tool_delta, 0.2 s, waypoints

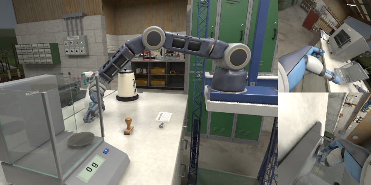R -210 269 594, -52 57 -64, 78 0 -63, 8, tips 13 23 104, 13 52 105, 6 37 56, -8 35 50. L 454 37 286, -95 5 31, 28 -28 92, 81, tips 13 10 103, 18 -89 104, 3 -89 105, -11 -90 102. Camera 396, -1 27 96, 100 3 0

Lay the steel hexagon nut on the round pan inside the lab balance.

R494508508500500500492t500505499i500495499m500500500r500500500 L500500500500500500500
